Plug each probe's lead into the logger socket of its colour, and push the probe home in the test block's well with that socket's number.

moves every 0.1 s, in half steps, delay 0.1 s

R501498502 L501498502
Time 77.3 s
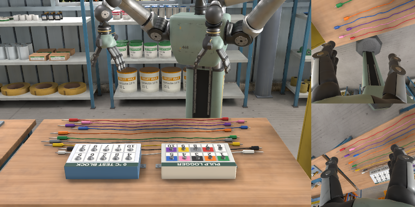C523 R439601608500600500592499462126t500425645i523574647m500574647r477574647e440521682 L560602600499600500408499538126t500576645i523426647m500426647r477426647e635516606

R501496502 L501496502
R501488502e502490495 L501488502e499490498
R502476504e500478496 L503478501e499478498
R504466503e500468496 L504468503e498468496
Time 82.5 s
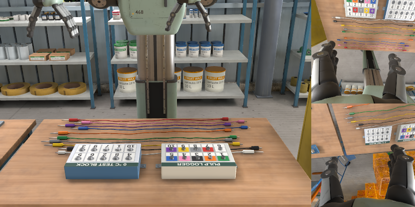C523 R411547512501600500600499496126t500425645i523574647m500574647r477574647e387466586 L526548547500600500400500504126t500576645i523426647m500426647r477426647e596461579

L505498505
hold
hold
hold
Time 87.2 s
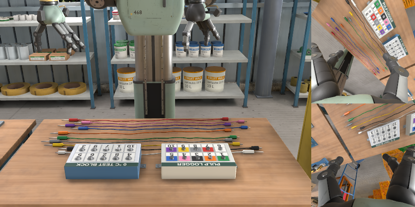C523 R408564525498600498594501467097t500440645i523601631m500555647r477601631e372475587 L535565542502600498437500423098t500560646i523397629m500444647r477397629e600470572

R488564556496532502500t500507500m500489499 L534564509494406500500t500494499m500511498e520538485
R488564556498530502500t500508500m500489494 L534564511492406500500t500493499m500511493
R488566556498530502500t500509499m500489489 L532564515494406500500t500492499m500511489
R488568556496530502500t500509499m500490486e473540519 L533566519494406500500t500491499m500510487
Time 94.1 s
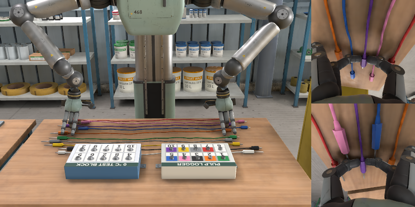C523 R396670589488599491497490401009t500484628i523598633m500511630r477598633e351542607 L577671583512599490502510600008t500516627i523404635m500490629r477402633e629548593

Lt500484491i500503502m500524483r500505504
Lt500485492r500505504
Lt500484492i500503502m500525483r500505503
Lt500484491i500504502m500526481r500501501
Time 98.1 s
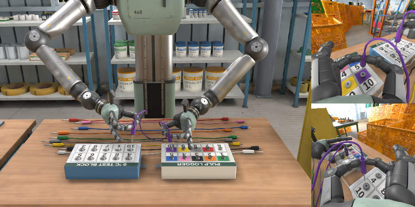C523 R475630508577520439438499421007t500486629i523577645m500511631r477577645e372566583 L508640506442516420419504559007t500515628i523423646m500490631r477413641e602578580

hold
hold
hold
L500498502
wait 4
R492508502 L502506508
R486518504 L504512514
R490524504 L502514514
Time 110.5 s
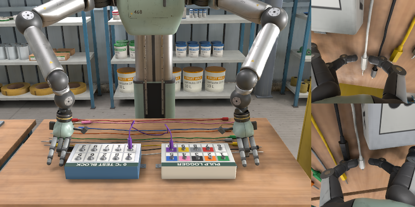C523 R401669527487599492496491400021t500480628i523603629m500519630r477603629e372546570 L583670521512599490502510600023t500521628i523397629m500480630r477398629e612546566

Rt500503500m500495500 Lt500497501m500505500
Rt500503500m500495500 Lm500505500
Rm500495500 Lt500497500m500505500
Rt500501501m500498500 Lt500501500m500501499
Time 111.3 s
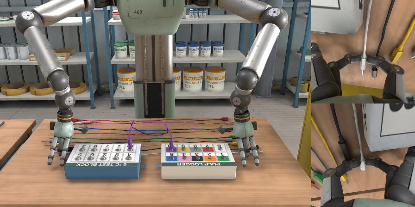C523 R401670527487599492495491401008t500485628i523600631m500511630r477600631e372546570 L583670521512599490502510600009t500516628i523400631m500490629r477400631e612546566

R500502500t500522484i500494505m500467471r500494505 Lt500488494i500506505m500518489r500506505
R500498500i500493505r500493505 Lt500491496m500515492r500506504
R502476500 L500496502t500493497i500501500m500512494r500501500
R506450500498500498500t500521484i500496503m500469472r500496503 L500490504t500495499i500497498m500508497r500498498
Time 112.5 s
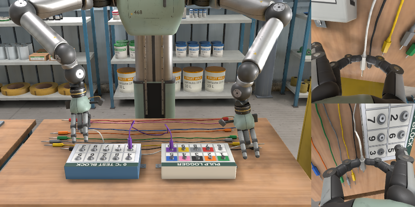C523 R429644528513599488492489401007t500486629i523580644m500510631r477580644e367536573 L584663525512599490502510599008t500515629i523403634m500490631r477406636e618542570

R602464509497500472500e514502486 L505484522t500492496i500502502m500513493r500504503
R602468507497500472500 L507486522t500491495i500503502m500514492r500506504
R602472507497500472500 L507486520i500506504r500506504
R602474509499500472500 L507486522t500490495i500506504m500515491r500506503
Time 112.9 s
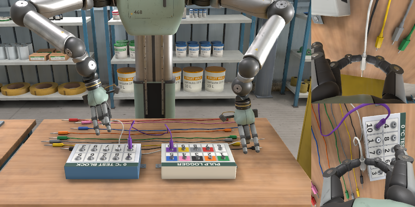C523 R448637529529595487491489401007t500485629i523580645m500510631r477580645e369537571 L585660528512599490502510599007t500515629i523404635m500490631r477409638e621540573

R602476507497500472500e523520481 L505488522i500506504m500516490r500505503
R604478507497500472500 L505488524t500490494i500506504m500517489r500505502
R604480509497500472500t500512492m500481486 L505488522e508488508
R606482509497500472500m500481487 L507488522500498500500t500489493i500505502m500518488r500504502
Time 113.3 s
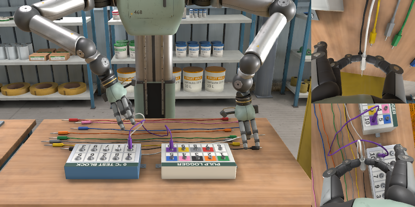C523 R474631530550586485488490401007t500485629i523580645m500510631r477580645e374542567 L587658533512599490502510599007t500515629i523412640m500490631r477416642e623539577

R604484507497500472500t500513492m500480486 L505490522
R604484509497500472500t500512493m500481488e541540483 L505490524i500504502m500519487r500503502
R604486509497500472500t500515491m500478484e545540483 L505490524i500505502
R606486509497502472500t500517489m500475481e548546484 L505490522
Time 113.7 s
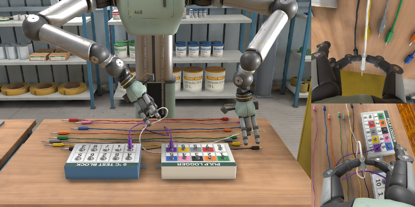C523 R498628531566574484486491401007t500485629i523580645m500510631r477580645e382550563 L588656538512599490502510599007t500515629i523417643m500490631r477420644e626537580

R606488507497502470500t500519487m500472477e554552488 L505490524
R604486507497500470500t500520485m500469474e556552492 L507490522
R606486505497500470500t500522483m500467470e562554496 L505490522
R606488505497500470500t500523482m500466468e568556498 L505490524
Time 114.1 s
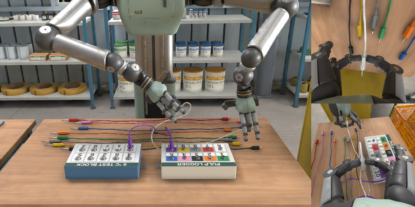C523 R521625532580558483484492402007t500486629i523580645m500511631r477580645e393560560 L590654542512599490502510599007t500515629i523422645m500490631r477421645e628535584

R604488501497502472500e572552500 L505490524
R602488493497502472500e578550502 L505490524
R587488467497500470500e574542504 L505490524
R566494440497500470500e572532504 L505492524
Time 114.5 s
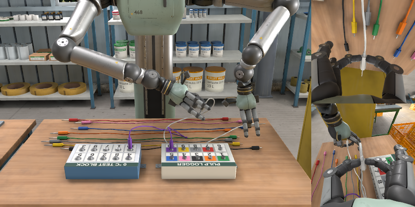C523 R545622532590540481482494402006t500486629i523580645m500511631r477580645e409572560 L591652547512599490502510599007t500515629i523422645m500490631r477421645e630534588

R541502417497502472500e568524502 L503492522
R523516411497502474500e570520504 L505492522
R512548428499500482500 L505492524
R507578456500500490500 L505492524
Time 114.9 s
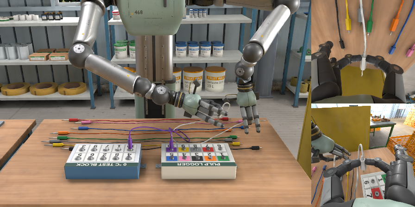C523 R556623515596520481481496402006t500486629i523580645m500511631r477580645e424577560 L593651552512599490502510599007t500515629i523422645m500490631r477421645e632533593

R501584482 L505494522
R500568496t500521484m500468472 L503494518
R498548500 L500494512
R496530500500502500500t500518487i500498501m500472478r500498501 L498496508
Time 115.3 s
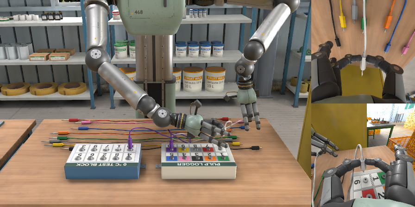C523 R558637509597516481482496402006t500486629i523580645m500511631r477580645e438583565 L594650555512599490502510599007t500515629i523422645m500490631r477421645e634532597

R496516500t500515490i500496501m500476483r500496501
Rt500512492i500498501m500481487r500498501
Ri500499500r500499500
Ri500499500r500499500 L500498502
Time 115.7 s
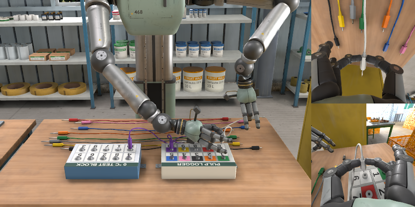C523 R557643509597516481481496402007t500486629i523577646m500511631r477577646e442585567 L594649557512599490502510599007t500515629i523422645m500490631r477421645e634532597

hold
hold
R496496502i500501499r500501499
R494496502 L496498502
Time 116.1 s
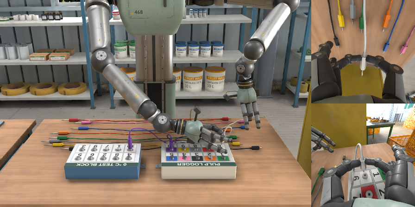C523 R557643509597516481481496402007t500486629i523576646m500511631r477576646e442585567 L594650557512599490502510599007t500515629i523422645m500490631r477421645e634532598

hold
hold
hold
hold
hold
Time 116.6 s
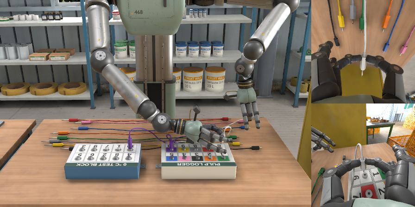C523 R557643509597516481481496402007t500486629i523577645m500511632r477577645e441585567 L594650557512599490502510599007t500515629i523422645m500490631r477421645e634532597

R496502502
R494508500
R494510500
R496508502
R500506502
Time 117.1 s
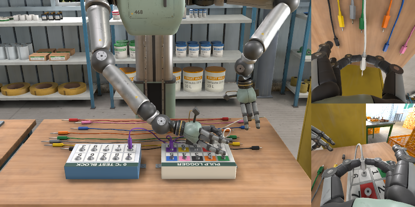C523 R556645508597516481481496402007t500486629i523577645m500511632r477577645e442585567 L594650557512599490502510599007t500515629i523422645m500490631r477421645e634532597

R502506502
R502506502
R502506500
R498504502
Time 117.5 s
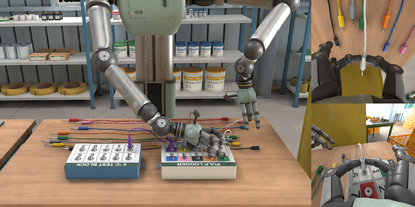C523 R557647508597516481481496402007t500486629i523577645m500511632r477577645e445585568 L594650557512599490502510599007t500515629i523422645m500490631r477421645e634532597

R492506502500500502500
R484508501494502510500
R480508499489502518500t500514491i500501500m500477483r500501500
R480508499490502514500t500516489m500474480
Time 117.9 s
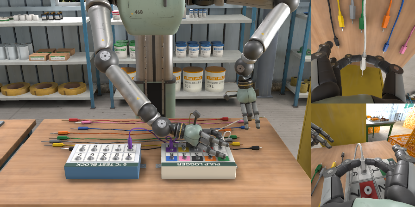C523 R556648508596518480481494402007t500486629i523577645m500511632r477577645e444585568 L594650557512599490502510599007t500515629i523422645m500490631r477421645e634532597

R488504498496500506500t500519486m500472476
Rt500521484m500469473
Rt500523481m500467469
Rt500524480m500466468
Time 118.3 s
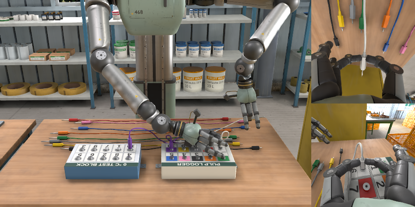C523 R555649508595523479481489402007t500486630i523578645m500510631r477578645e441584566 L594650557512599490502510599007t500515629i523422645m500490631r477421645e634532597

R488506496
R486508494
R486514494
R486518494
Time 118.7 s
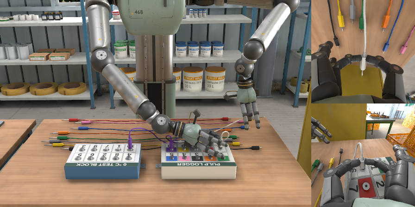C523 R555649508595522479482489402006t500485631i523578645m500510632r477578645e442584567 L594650557512599490502510599007t500515629i523422645m500490631r477421645e634532597

R486522496
R486524496
R484526497
R484530497
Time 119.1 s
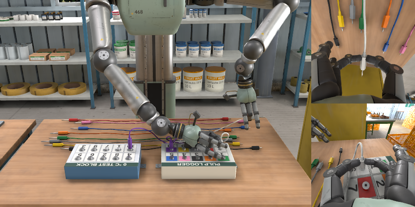C523 R555650508596521480482489402006t500485631i523578645m500510631r477578645e444585567 L594649557512599490502510599007t500515629i523422645m500490631r477421645e634532597

hold
hold
R488520498t500519485m500472477
R492510500t500507496m500489494
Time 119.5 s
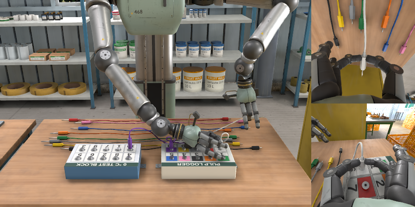C523 R555650508596521480482489402006t500485631i523578645m500510631r477578645e446585568 L594649557512599490502510599007t500515629i523422645m500490631r477421645e634532597

R492504502t500499500m500499500
R494500502m500501500
R498498502t500499500
R500494502m500501500
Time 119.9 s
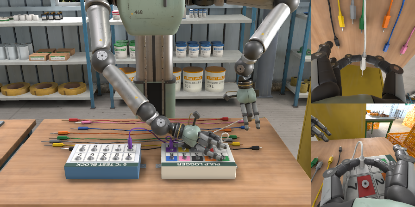C523 R555651508595524479481489402009t500483631i523578645m500510632r477578645e442585567 L594650556512599490502510599007t500515629i523422645m500490631r477421645e634532597

Rt500497499m500504500 L498496504
Rt500494499i500508496m500508500r500508496
Rt500491498i500516491m500510499r500516491
R498496502t500496498i500517490m500507499r500517490
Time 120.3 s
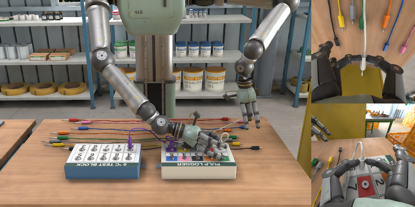C523 R555650508595524479481489402015t500481630i523579644m500514631r477579644e442585567 L594649557512599490502510599007t500515629i523422645m500490631r477421645e634532597

Rt500499499i500515490m500503499r500515490
Ri500510492r500510492
R498498504t500501500i500506495r500506495
Rt500501500i500504497r500504497
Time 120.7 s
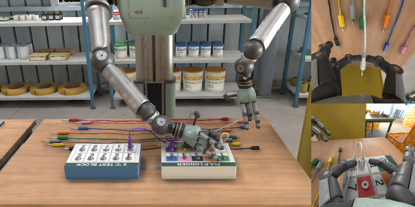C523 R555650508595524479481489402025t500477629i523598633m500520630r477598633e442584567 L594649557512599490502510599007t500515629i523422645m500490631r477421645e634532597

hold
Re504508508
Re505514516
Re509516518
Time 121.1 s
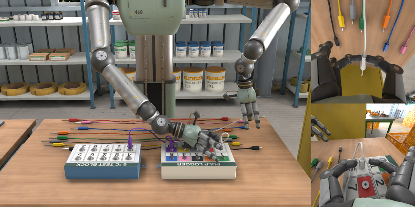C523 R555650508595524479481489402024t500478629i523603629m500520630r477603629e442585567 L594649557512599490502510599007t500515629i523422645m500490631r477421645e634532597

Re512512516
Re514510516
R498496502e516510515
Re518508513
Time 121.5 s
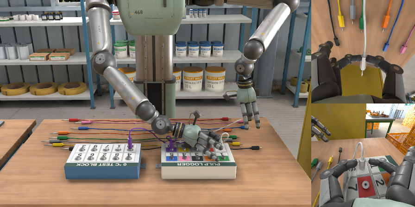C523 R555650508595524479481489402024t500478629i523602629m500520630r477602629e443589571 L594649557512599490502510599007t500515629i523422645m500490631r477421645e634532598

Re522504513
R498498504500500498500e524502511
Re524500509
R496496504e522502509 L496498502
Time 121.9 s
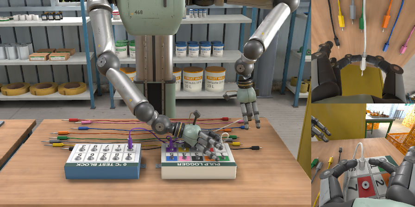C523 R555650508595524479481489402024t500478629i523602629m500520630r477602629e447590575 L594649557512599490502510599007t500515629i523422645m500490631r477421645e634532598

R484480507502502496500e495514520 L478492495
R466464511506504492500e459530535 L455484483500500502500
R445450520510506494500 L433470472496498506500
R427442528512508496500 L417462465494492512500
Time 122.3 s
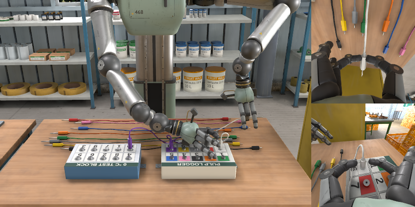C523 R552647509595522478479491403024t500478629i523602629m500520630r477602629e444595580 L590648555511599490502510599007t500515629i523422645m500490631r477421645e633532594

R415442539512506502500 L411456461493490518500
R415446543512504510500 L413456461491488520500
R417454545512504514500 L415456461491488520500e483492465
R415460549512502514500 L415458457491488520500e481492461
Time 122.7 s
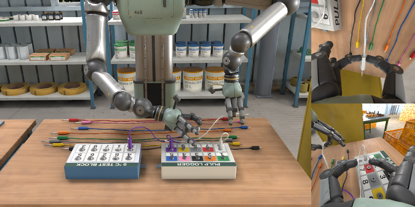C523 R535635516593526475474500403024t500478629i523602629m500520630r477602629e426603595 L571639546500599485493515599007t500515629i523422645m500490631r477421645e630533586

R414466551512500514500 L413460455489488520500e481496463
R412472551512500514500 L413464455489488520500e479500463
R412476553510500514500e415482525 L412466453489488522500
R414478555508498514500e411474519 L412468451491488522500
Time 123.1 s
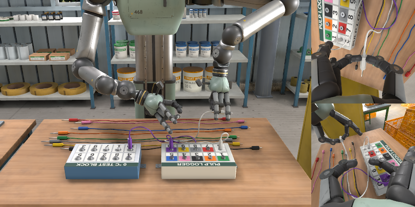C523 R516628527589539476472506404024t500478629i523602629m500520630r477602629e410603605 L552631536487597477482520596007t500515629i523422645m500490631r477421645e625532577

R412482557508496514500 L412470449491488522500
R412486557510496516500 L412472447489488522500
R414490557509496516500 L414476449489488522500t500488493i500500501m500521485r500501500
R412490557507496518500 L414478445489486524500t500489493m500519486e469514465
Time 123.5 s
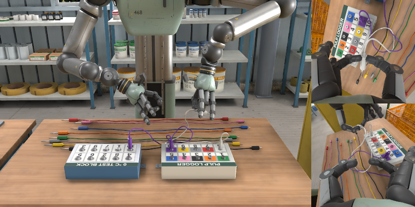C523 R498624539584550480472510404024t500478629i523602629m500520630r477602629e392597611 L533625525474591469470523592007t500515629i523422645m500490631r477421645e619533569

R412494559507496518500 L414480445489486524500t500488493m500521485e465516465
R414496559507496518500 L416482445487486522500i500501500e463524467
R416498561507494520500 L414484445487486524500t500485491m500524481e459530469
R416500559507494522500 L414484445489486524500t500483489m500527478e457530469
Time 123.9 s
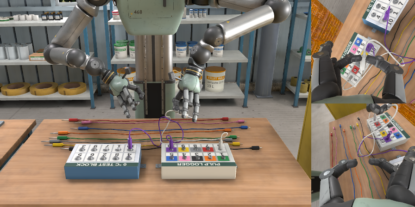C523 R478623551577562485473511404024t500478629i523602629m500520630r477602629e376586618 L514620512463583458456524587007t500515629i523422645m500490631r477423645e611537561

R414504559507494522500 L412484447489486524500t500481487m500529474e451534470
R416506559505492522500 L408484451487486524500t500479485m500531471e453558481
R418508559503492526500 L409486455487486524500t500477483m500533467e452582496
R418508561503492528500 L407488461487486526500e446598508
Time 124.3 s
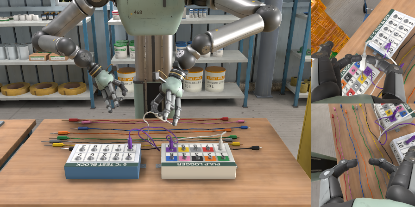C523 R460624564567574491476511404024t500478629i523602629m500520630r477602629e363572624 L494617500454572448443522580007t500514629i523422645m500490631r477422645e601546555

R420512561503492528500 L405488467487486526500e438602514
R420516559501490530500 L403488473487486526500t500478483
R422518559501490534500 L399488483485484526500
R426520556499490536500 L396488491485484526500e416548493
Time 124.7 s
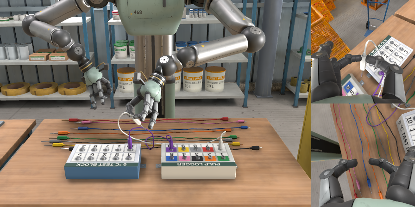C523 R442627576550587496480507402024t500478629i523602629m500520630r477602629e353554629 L474614491448557437432516571007t500514629i523422645m500490631r477422645e588565557

R434524552499490534500 L396490497487486526500e408540493
R441524548499492534500 L398490497487486526500e400534495
R457520537499494530500 L416496501489488522500e410528499
R475516525499494522500e519562525 L440500504491490516500e430520502
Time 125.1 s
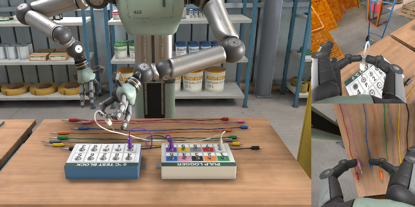C523 R426632587527596498485502401024t500478629i523602629m500520630r477602629e349543629 L451612489446541427422508562007t500514629i523422645m500490631r477422645e568574555

R481514519499494518500e542608559 L454502501492492512500m500533469e440516504
R481514521499496516500e540588549 L454504503492494512500t500482487i500503501m500529475r500503501e440516508
R481518521499496520500e518540505 L460518503494496510500t500485490i500507503m500525480r500507503e442518512
R483520517499494522500e499504462 L470542501496496506500t500488492m500521485e448518516
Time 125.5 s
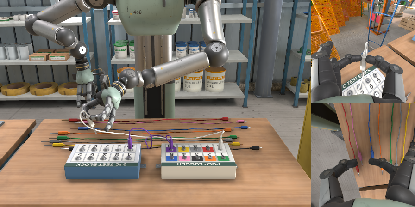C523 R420636592513599497489499401024t500478629i523602629m500520630r477602629e355558638 L439612489447531421418502557007t500514629i523423645m500490631r477423645e555578556

R482520515497494524500e492492438 L476560499t500489493i500501501m500519486r500501501e449520520
R483526517495494524500e495494452 L484564501i500497499r500497499e457522521
R483534519493494520500e499500480 L494562502e467518523
R491534518492494514500e502504500 L500550504i500497498r500497498e477514519
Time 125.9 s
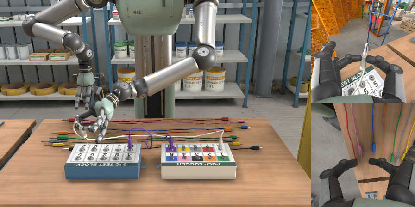C523 R415641594496600495494495400024t500478629i523602629m500520630r477602629e354558628 L433624488447528420417501555007t500515629i523427647m500490631r477427647e544582560

R496524514494494510500e502506504 L502532506e482510513
R498514508496496506500e502504502 L502518504e488506506
Le494502502
hold
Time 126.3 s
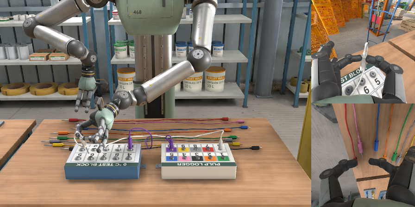C523 R413647597488599490498490401024t500478629i523602629m500520630r477602629e355559629 L432632489447528420417501555007t500515629i523424645m500490631r477424645e541584563

hold
hold
hold
R504498502
R508498502 L506498502
